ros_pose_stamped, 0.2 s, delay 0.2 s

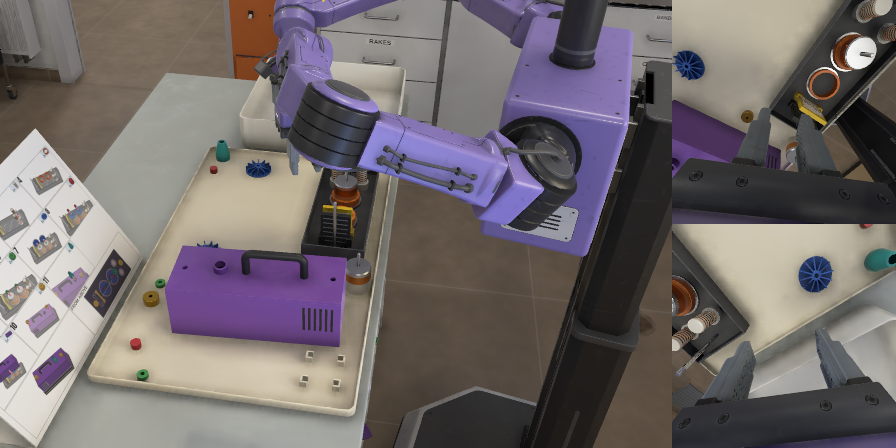R 569 -144 1003, 0 0 -100, 98 -21 0, 68. L 458 83 1042, 0 0 -100, -82 -58 0, 31. Base. Camera 66 1076 1742, 25 -75 -62, -94 -33 2
right_pose: {position: {x: 0.5690, y: -0.1439, z: 1.0029}, orientation: {x: -0.777, y: -0.629, z: 0.000, w: 0.000}}
right_gripper: {position: 0.0683}
left_pose: {position: {x: 0.4580, y: 0.0828, z: 1.0417}, orientation: {x: 0.888, y: -0.459, z: 0.000, w: 0.002}}
left_gripper: {position: 0.0310}
base: {forward: 0.0000, left: 0.0000, turn_left: 0.000}

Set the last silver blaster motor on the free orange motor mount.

right_pose: {position: {x: 0.5030, y: -0.0585, z: 1.0212}, orientation: {x: -0.777, y: -0.629, z: -0.001, w: 0.000}}
right_gripper: {position: 0.0613}
left_pose: {position: {x: 0.4911, y: 0.1973, z: 1.0412}, orientation: {x: 0.856, y: -0.517, z: 0.000, w: 0.002}}
left_gripper: {position: 0.0314}
